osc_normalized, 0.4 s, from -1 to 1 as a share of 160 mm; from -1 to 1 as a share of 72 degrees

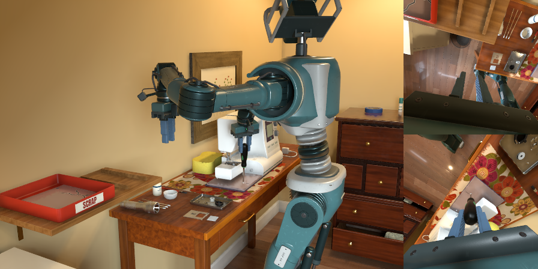R 312 -179 950, 12 -24 -96, 64 76 -11, 25. L 358 328 1095, 1 -1 -100, 1 -100 1, 24. Base. Camera -365 1397 1382, 48 -85 -21, -87 -49 -2

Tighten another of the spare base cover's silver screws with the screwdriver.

[0.007, 0.003, 0.017, 0.049, -0.096, -0.388, 1.00, 0.000, 0.000, 0.000, 0.000, 0.000, 0.000, 0.55, 0.000, 0.000, 0.000]
